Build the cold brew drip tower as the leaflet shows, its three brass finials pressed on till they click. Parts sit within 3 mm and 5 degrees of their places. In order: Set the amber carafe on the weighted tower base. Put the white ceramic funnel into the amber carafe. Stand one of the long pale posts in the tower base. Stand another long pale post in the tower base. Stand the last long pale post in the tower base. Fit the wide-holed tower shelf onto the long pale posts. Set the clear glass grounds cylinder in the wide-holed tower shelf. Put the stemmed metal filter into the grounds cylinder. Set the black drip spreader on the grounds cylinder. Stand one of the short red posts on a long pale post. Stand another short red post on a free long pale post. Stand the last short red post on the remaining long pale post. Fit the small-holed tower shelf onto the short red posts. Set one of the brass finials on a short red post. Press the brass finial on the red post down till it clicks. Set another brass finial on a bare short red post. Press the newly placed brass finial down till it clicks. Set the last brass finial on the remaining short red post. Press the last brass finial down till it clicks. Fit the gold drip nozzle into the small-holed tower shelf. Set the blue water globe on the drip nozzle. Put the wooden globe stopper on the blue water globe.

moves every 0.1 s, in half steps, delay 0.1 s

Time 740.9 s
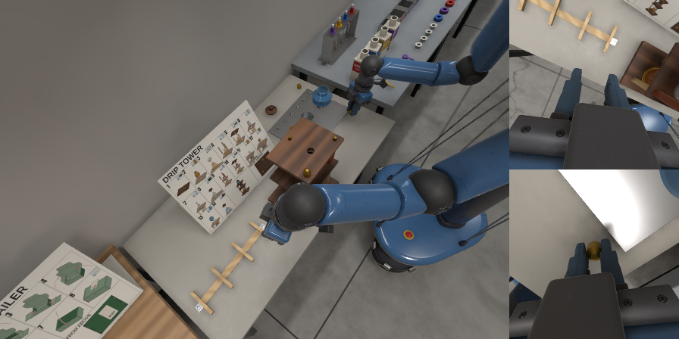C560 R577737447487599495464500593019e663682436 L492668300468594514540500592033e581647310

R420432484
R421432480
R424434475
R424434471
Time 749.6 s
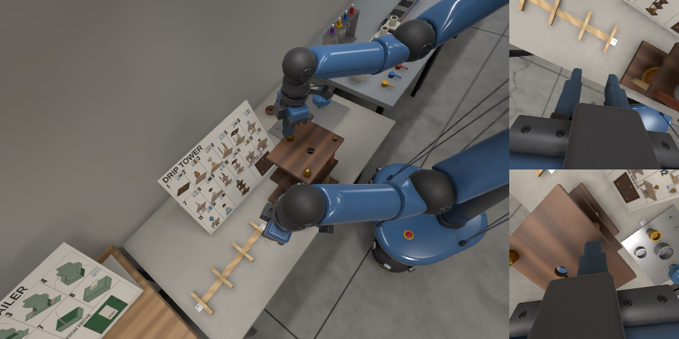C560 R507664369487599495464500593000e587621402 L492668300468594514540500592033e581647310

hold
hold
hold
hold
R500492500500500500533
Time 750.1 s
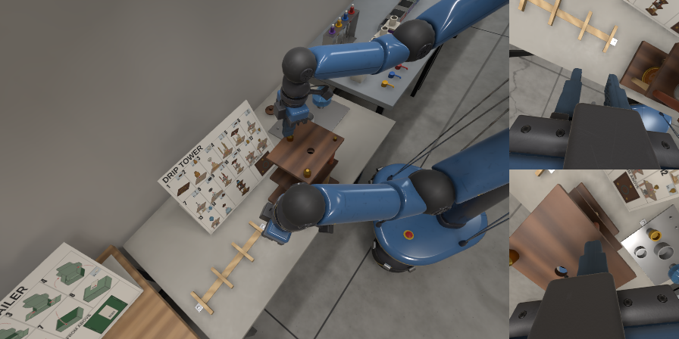C560 R507664369487599495464500593000e587621402 L492668300468594514540500592033e581647310

R500488500
R500490500
R502496501
R508498500
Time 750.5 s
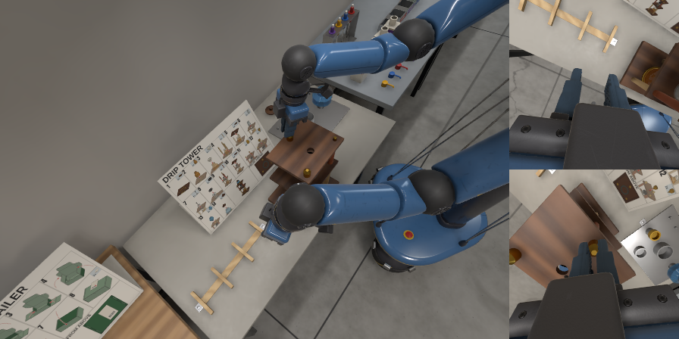C560 R507662369487599495464500593019e587620402 L492668300468594514540500592033e581647310

R513504500
R508516500
R502524499
R500526500
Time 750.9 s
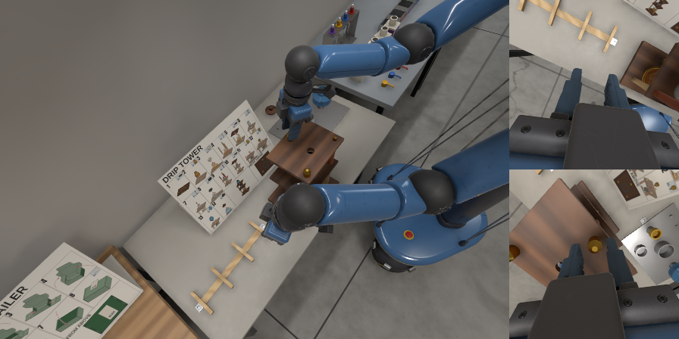C560 R509664369487599495464500593033e588624402 L492668300468594514540500592033e581647310

R500524500
R502514501
hold
R500500500
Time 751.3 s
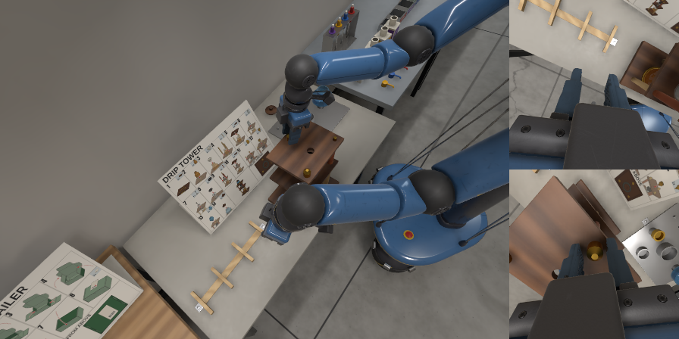C560 R509669369487599495464500593033e589625402 L492668300468594514540500592033e581647310

hold
hold
R500498500500500500467
hold
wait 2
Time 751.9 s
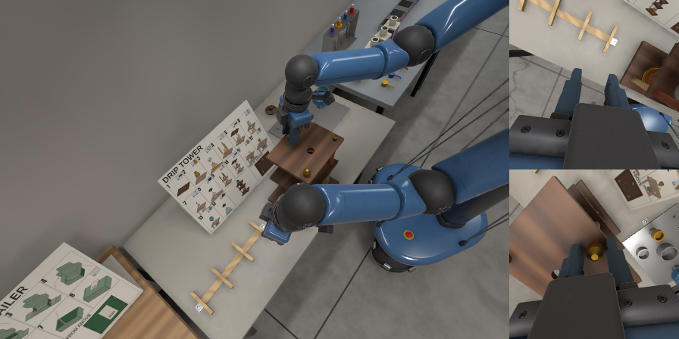C560 R509669369487599495464500593033e589625402 L492668300468594514540500592033e581647310

hold
hold
R500498500
R500494500
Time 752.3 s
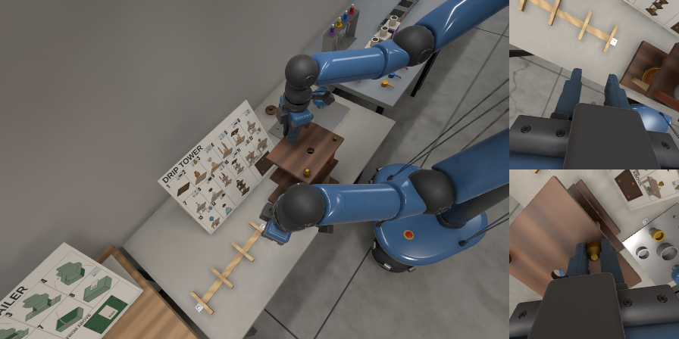C560 R509669369487599495464500593019e589625402 L492668300468594514540500592033e581647310

R500490500
hold
R502494499
hold
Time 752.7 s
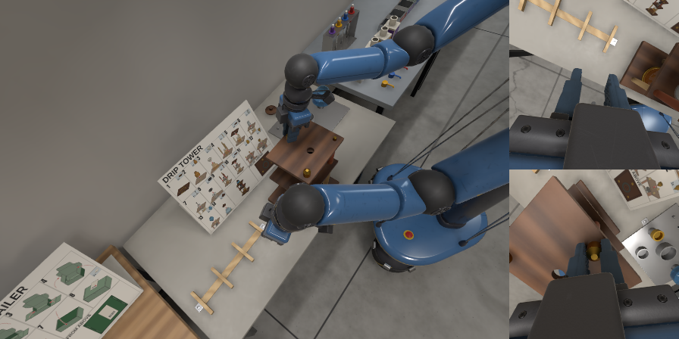C560 R508668369487599495464500593019e589625402 L492668300469594514540500592033e581647310

hold
R501502502
R501506502
hold
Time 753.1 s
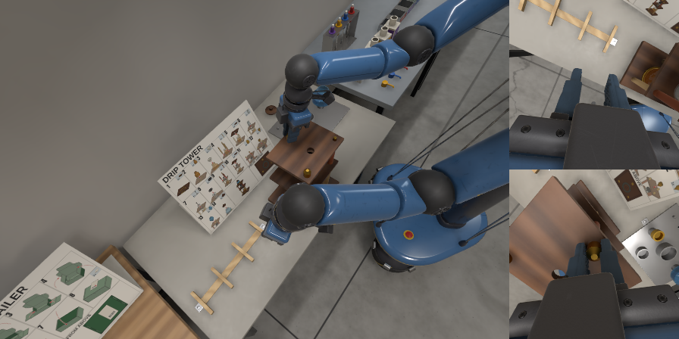C560 R508668369487599495464500593019e589625402 L492668300468594514540500592033e581647310

R502500499
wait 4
R500500500500500500514
hold
hold
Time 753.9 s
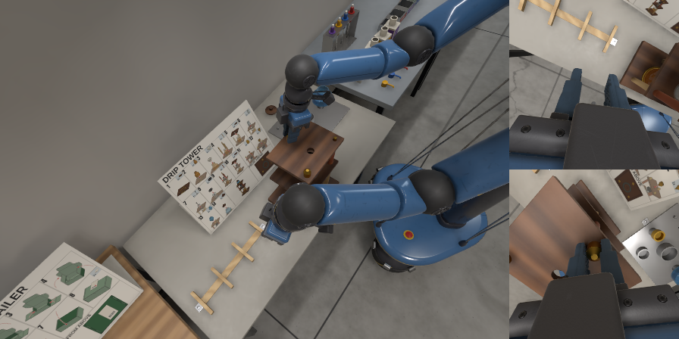C560 R508669369487599495464500593019e589625402 L492668300468594514540500592033e581647310

hold
hold
hold
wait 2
R502478501500500500508
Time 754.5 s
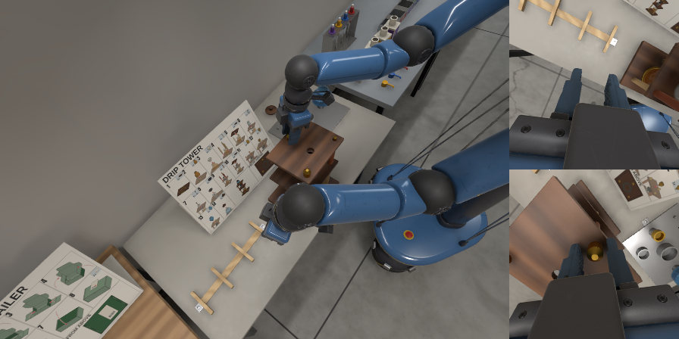C560 R508669369487599495464500593033e589625402 L492668300468594514540500592033e581647310

R501458502
R498454509501502502500
R497464524501504502500
R491488553498506501500
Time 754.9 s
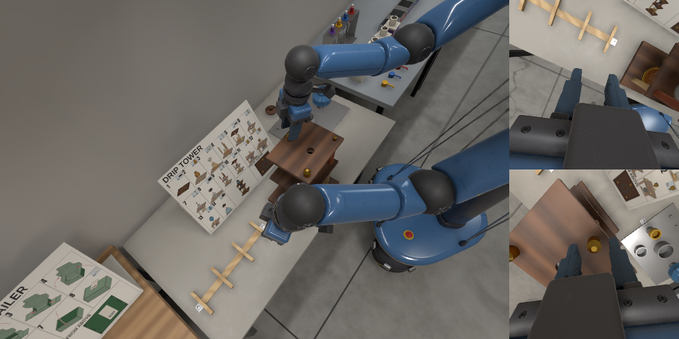C560 R508661370486599495465500594041e588624403 L492668300468594514540500592033e581647310

R485510582499508502500
R485528596499510504500
R488536600499512504500
R494542598499514504500
